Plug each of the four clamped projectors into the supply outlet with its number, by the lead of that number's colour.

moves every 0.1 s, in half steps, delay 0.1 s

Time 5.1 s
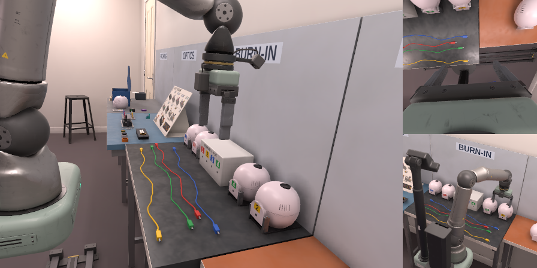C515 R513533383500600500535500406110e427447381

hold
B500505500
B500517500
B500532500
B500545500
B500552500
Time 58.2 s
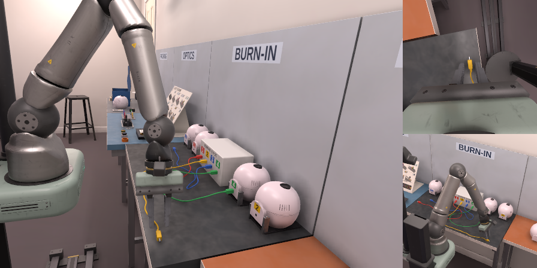C515 R485596382507597475404500474026e445460422

R500508500
R500516500500498500500
R500526500
R500532500500498500500
R500526500
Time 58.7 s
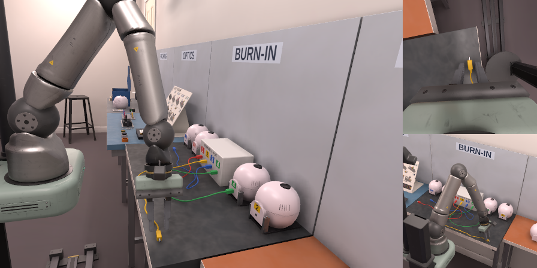C515 R485600382507597475404500473026e450463421

R500516500
hold
R500502500
R500500500500500500474
hold
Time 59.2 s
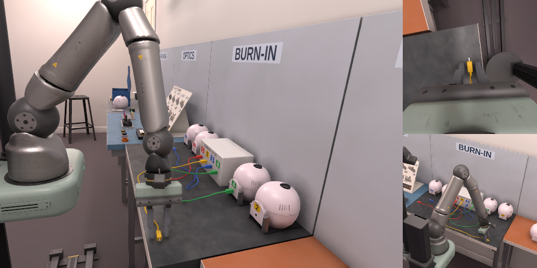C515 R485603382507597475404500472026e452465421

hold
hold
hold
hold
R504492502500492500500
R508482502500484500500
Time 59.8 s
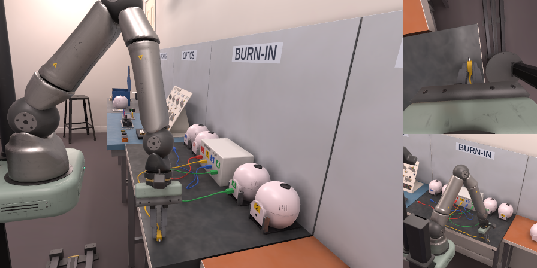C515 R486603382508597476405500470011e451464421

R512468504500476500500
R520454505500468500500
R525450508500464500500
R531454509500464500500
R539462511500466500500
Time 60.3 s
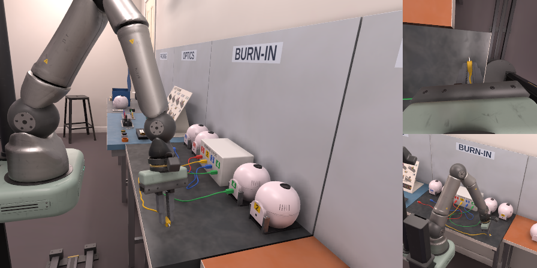C515 R492591384515597479418500443011e441457417

R547470512500464500500
R551480514500464500500
R553490515500466500500
R555496516500464500500
R555500516500464500500
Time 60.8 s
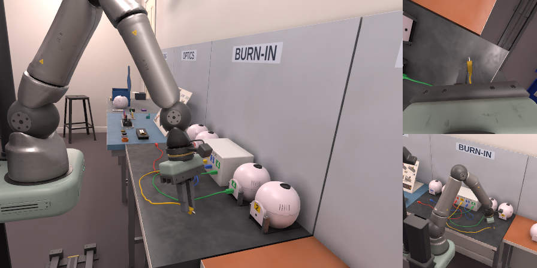C515 R506586388521597485442500419011e441457411

R555500516501466498500e519514467
R556500517501466498500
R555500514500464500500
R555500516500464500500
R555500516501464498500
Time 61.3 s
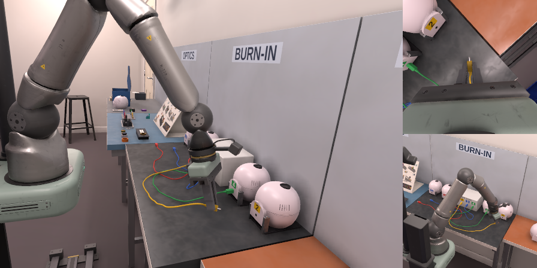C515 R519586392524597492469500405011e446461404

R555500516500466500500
R555504516500466500500
R555510516500464500500
R551518514501464498500
R545526513501466498500
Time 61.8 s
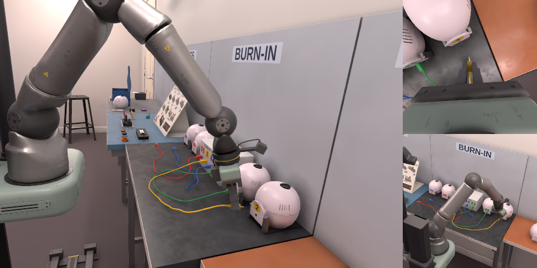C515 R536589397526597502506500400011e455470394

R535532511500466500500
R524534510500466500500
R513526506500472500500
R506516501501480498500
R502508501
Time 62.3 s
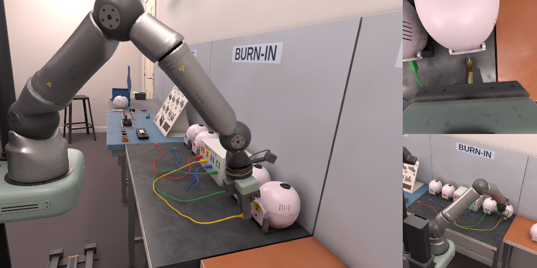C515 R542596399525597509534500406011e461478386

R500502500500498500500
hold
hold
R505500503
R511500505
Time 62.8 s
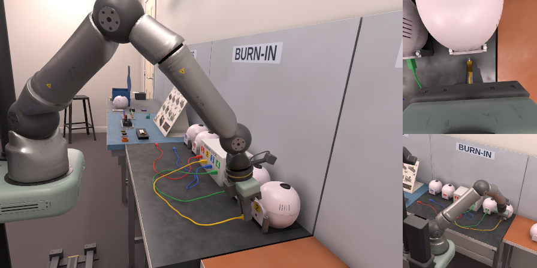C515 R543596399525597509535500406011e462478386

R514500507
R515500505
R515500505
R517500506
R524500510
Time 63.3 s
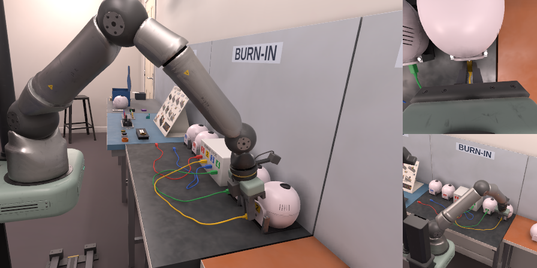C515 R545596400523597509535500406011e464480387

R524500510
R522500509
hold
hold
R507500504
R499500502
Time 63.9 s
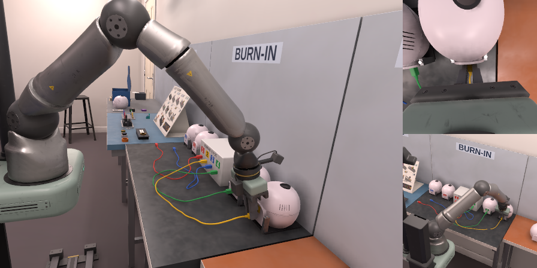C515 R546596401523597509535500406011e464481388

R497500501
hold
hold
R497500501502498501515
hold
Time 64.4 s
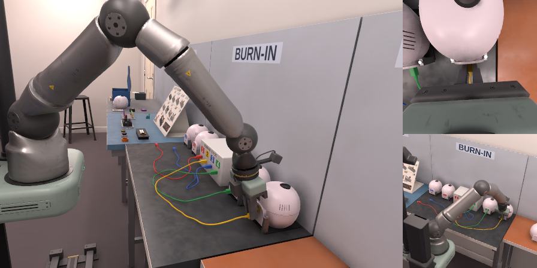C515 R546596401525596509535500406022e464480387

R498498499500500500500
R500500500
R496492498500498500500
R488480496500492500500
R473462505500486500500
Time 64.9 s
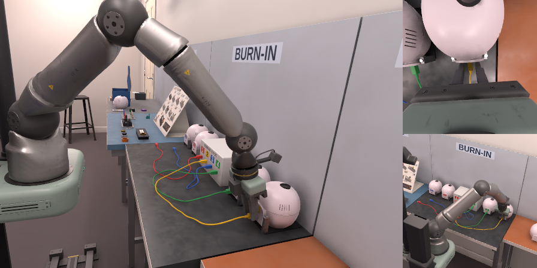C515 R545594400524596510538500407026e462479386

R454444522500482500500
R439446546500478500500
R439468573499476502500
R445488589499476502500
R447498597500476500500
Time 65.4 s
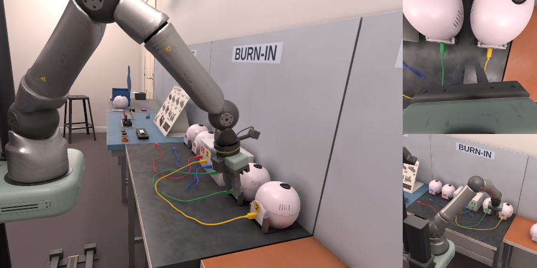C515 R530584415522597514556500417026e451467390

R447500597502476501500e489484526
R448500595502476501500e492486525
R448500595500476500500e493488532
R448500595500478500500
R448500595500478500500
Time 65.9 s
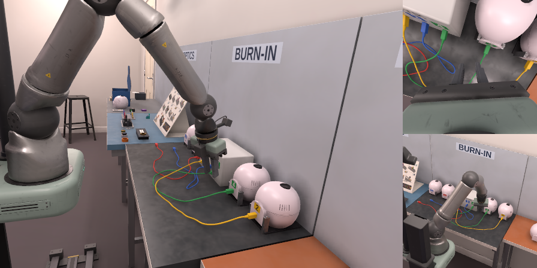C515 R516584442518597519573500432026e449463399

R448500595500476500500
R448500595500476500500
R448500595501476503500
R448500595502476501500
R448500595500476500500
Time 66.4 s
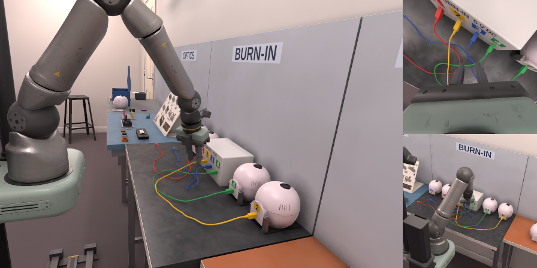C515 R501584468513597523587500450026e448462411

R448500595500478500500
R448500595500478500500
R448500595500476500500
R448500595500476500500
R448500595502476501500
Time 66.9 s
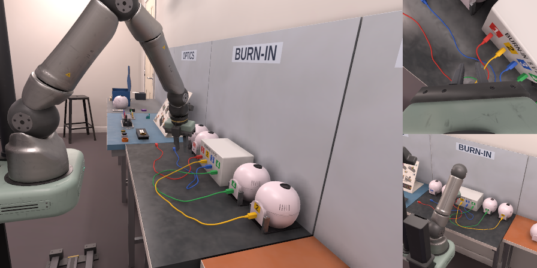C515 R487584495508597524596500471026e449463425

R448500595502476501500
R448500595500476500500e512520548
R448498595500478500500
R448500595500478500500
R448500595500476500500
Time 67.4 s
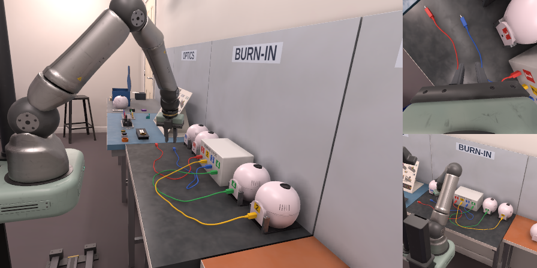C515 R472584521502597526600500493026e451469440

R448500595500476500500
R449500593502476501500
R448508595502476501500
R450518591500478500500
R454534582501478498500
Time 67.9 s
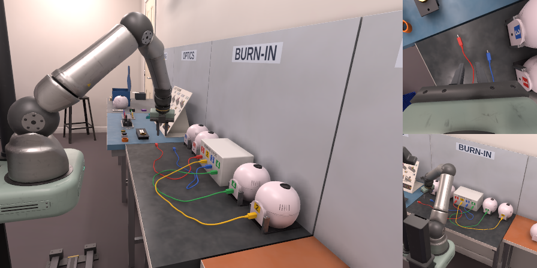C515 R458586548496597525599500516026e452479458

R465546565501476498500
R476546544502478501500
R486534524502484501500
R495520511
R497508505500496500500
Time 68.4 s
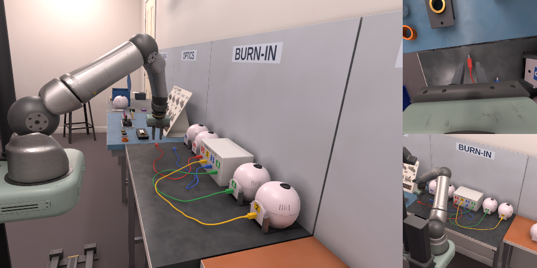C515 R452596558492597524595500532026e454490468

hold
hold
hold
R500506500
R500516500
R500526500
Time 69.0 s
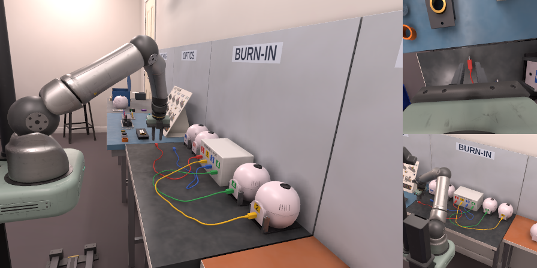C515 R452597559491597524594500533026e454491469

R500532500
R502528501
R502516501
R500506500
hold
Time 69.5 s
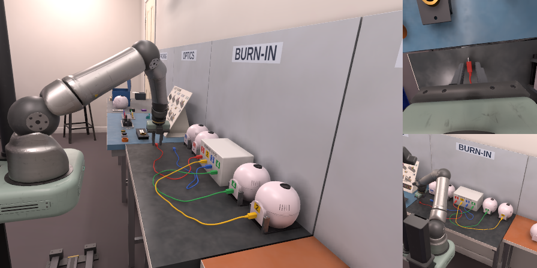C515 R452603559491597524594500533026e455494470

hold
R500500500500500500474
hold
hold
hold
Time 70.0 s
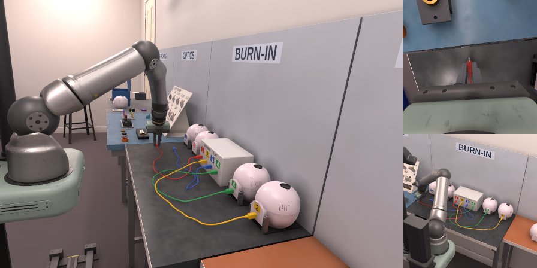C515 R452603559491597524594500533011e455494470

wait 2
R504492497500508500500
R505482494500516500500
R509466491500526500500
R517454488500534500500e482458482
R521448484500536500500
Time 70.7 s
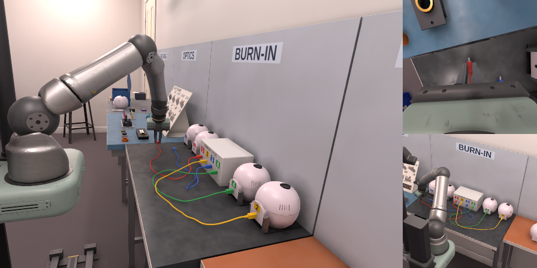C515 R454596557496597526599500515011e452487468

R526452479500536500500
R531462473500536500500
R538470470500536500500
R542480465498536499500
R543488463498536499500
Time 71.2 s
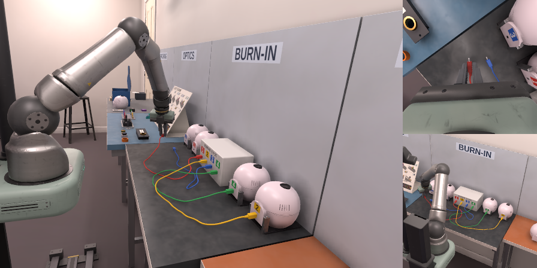C515 R463586549505597525598500480011e446477462

R545496464500536500500
R545500464500536500500
R546500462500536500500
R546500462500536500500
R546500462500536500500
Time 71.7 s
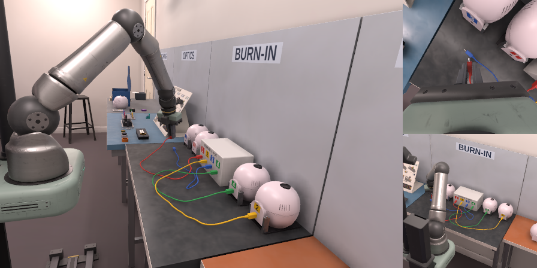C515 R476586539513597522585500447011e444473459

R545500464498536499500
R545502464498536499500
R546508465500536500500
R544518470500536500500
R542528478500536500500
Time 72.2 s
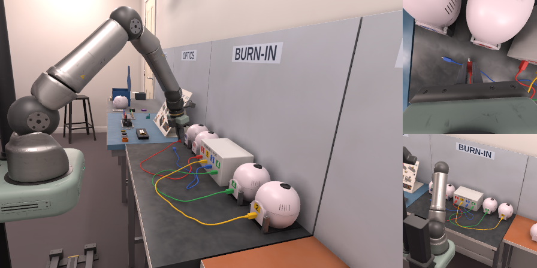C515 R488588529520597516562500421011e443473460

R534534490501536498500
R524534496501534498500
R511528501500528500500
R508516502500520500500
R504508500498512499500
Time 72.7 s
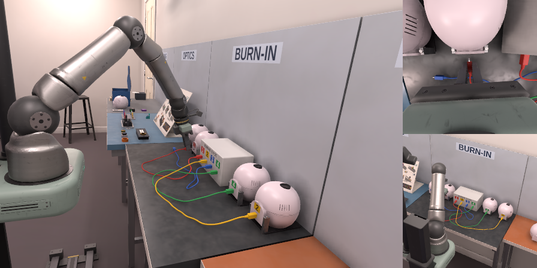C515 R494596528524597510537500407011e442478467

R500502500
R500500500500500500500
hold
hold
R504500500
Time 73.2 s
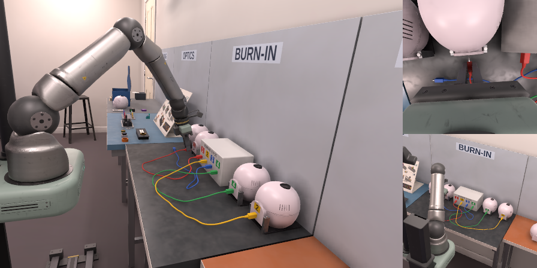C515 R494596528524597509535500406011e442478468

R510500503
R513500504
R515500505
R515500505
R519498507
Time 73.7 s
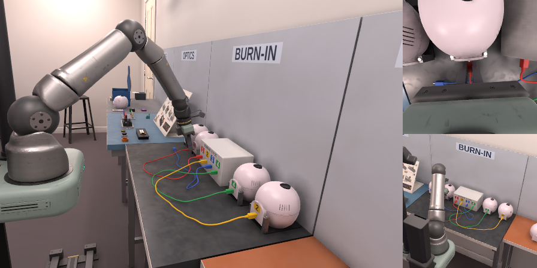C515 R497596529524597509535500406011e444480468

R521498508
R524498510
R522500509
hold
hold
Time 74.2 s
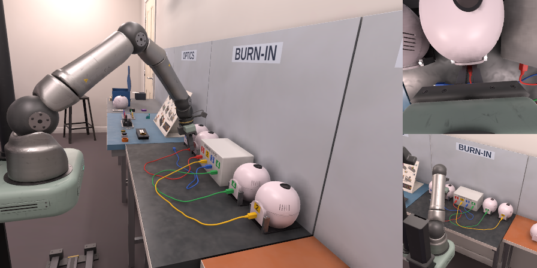C515 R498596530523597508535499406011e446482468

R509498504
R500498500
R497498501
hold
hold
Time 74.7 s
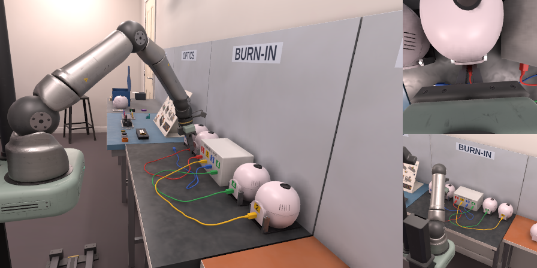C515 R498596530524597509535500406011e444481468

R498498499500500500515
hold
hold
R500500500
R500498500500496500500
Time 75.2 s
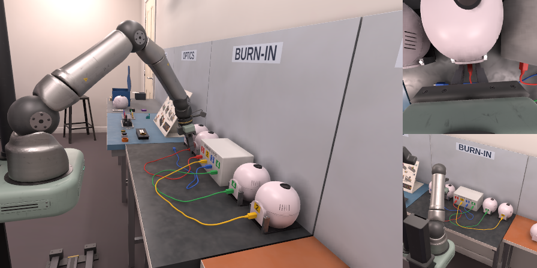C515 R498596530524597509535500406026e444480468

R496492500500488500500
R490484497500478500500
R485474495500470500500
R480470495500464500500
R478468500500462500500e512478459
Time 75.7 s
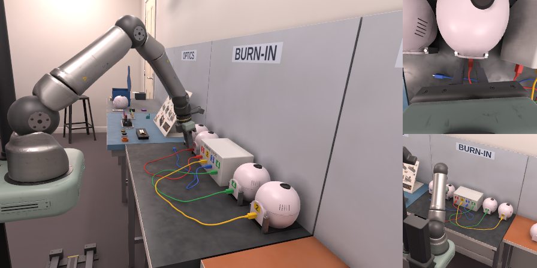C515 R495590529522597514555500417026e445476462

R475470505500462500500
R473474509500464500500
R471480517499464502500
R473486522499464502500
R475494528500462500500
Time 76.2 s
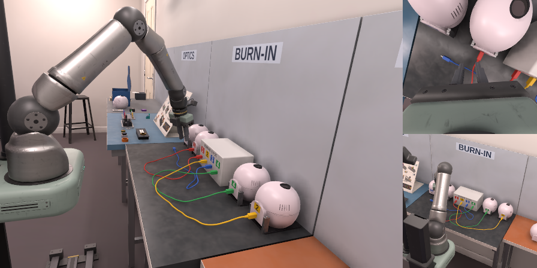C515 R487584532515597521581500441026e448473455

R476498530502462501500
R475504532502464501500
R478510531500464500500
R479516530500462500500
R482522527500462500500
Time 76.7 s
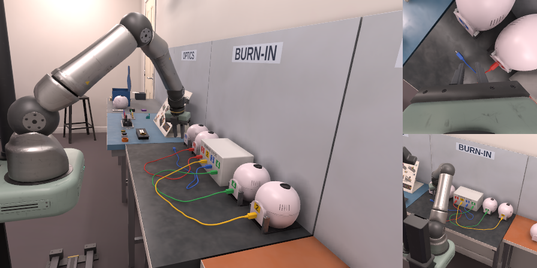C515 R481585540508597525596500471026e452476455

R482526522500464500500
R482530522500464500500
R487530518500464500500
R490528515500464500500
R493522510500466500500
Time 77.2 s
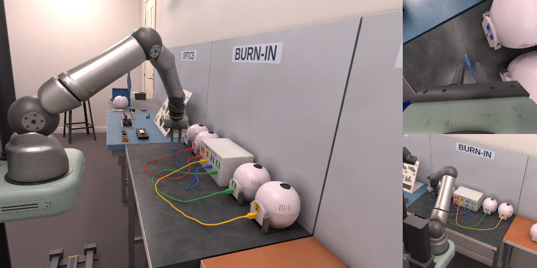C515 R477593546498597526600500510026e460488457

R497516505500474500500
R496508503502484501500
hold
R500500500500500500500
hold
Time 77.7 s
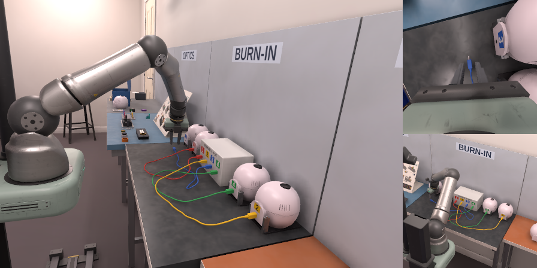C515 R476596547494597525597500523026e463491457

hold
R500506500500498500500
R500516500500496500500
R499526502500496500500
R499532502
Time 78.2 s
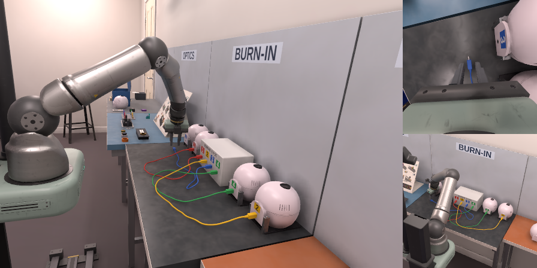C515 R476599547494597525597500525026e464493458

R500526500500498500500
R500518500
hold
hold
R500500500500500500474
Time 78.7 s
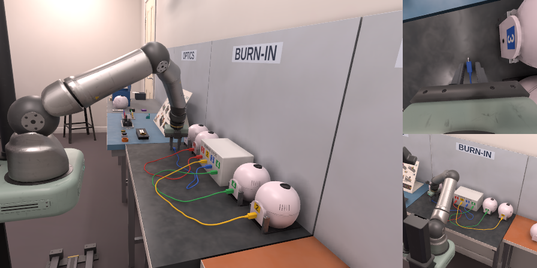C515 R476603547493597525597500526026e465496459

hold
hold
hold
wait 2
R500498500500508500500
R501494503500518500500
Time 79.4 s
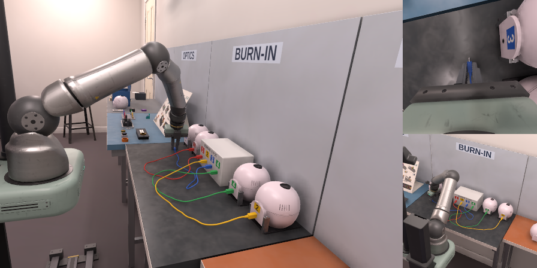C515 R476603547494597525597500523011e465495459

R502488505500528500500
R504484506500534500500
R503482508500538500500
R504484509500538500500
R504484509500538500500
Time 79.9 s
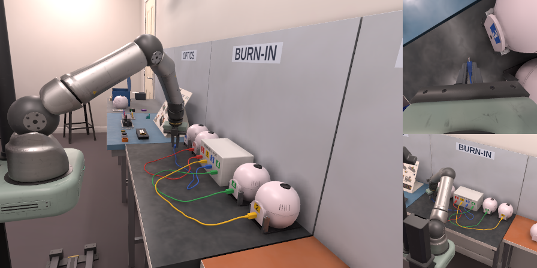C515 R477599549502597526600500491011e457489463

R504484509500538500500
R504484511498538499500
R505486512498538499500e472492520
R506488514501536498500
R508490515500538500500
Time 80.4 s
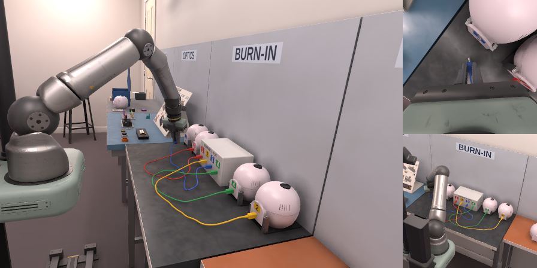C515 R479595552512597523590500456011e449486469

R505492516500538500500
R507496517500538500500
R507498517500538500500
R507502517500538500500
R507504517501538498500
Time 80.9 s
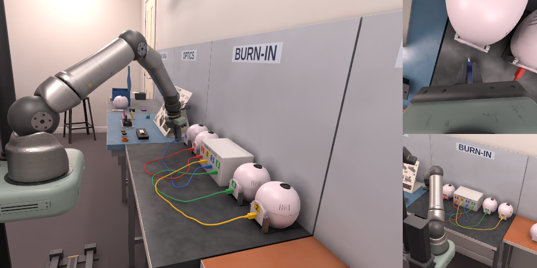C515 R480594557519597518568500426011e442487477

R505506516500536500500
R506508514500536500500
R505508512500536500500
R503504508500530500500
R502502505500522500500
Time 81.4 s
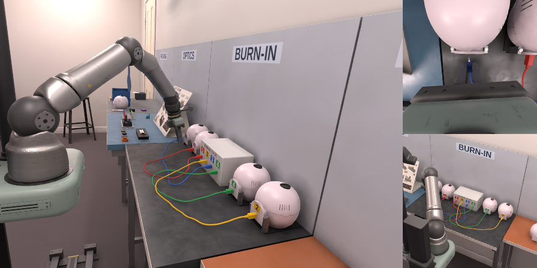C515 R482596561524597510540500408011e437492484

R501502503
hold
R500500500500500500500
hold
R500500500
R506500501
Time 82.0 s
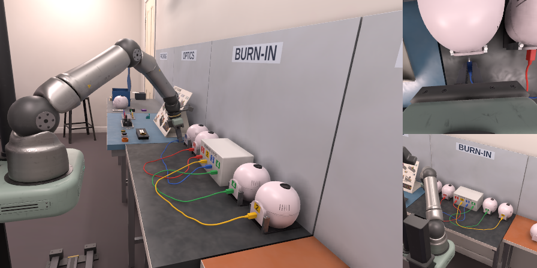C515 R482596561524597509535500406011e436493485

R512500504
R513500504
R513500504
R515500505
R519500507
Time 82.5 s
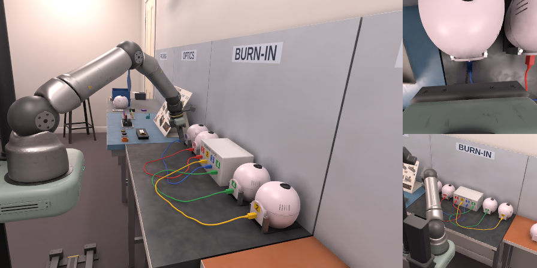C515 R485596562523597509535500406011e438496485

R521500508
R522500509
hold
hold
R509500504
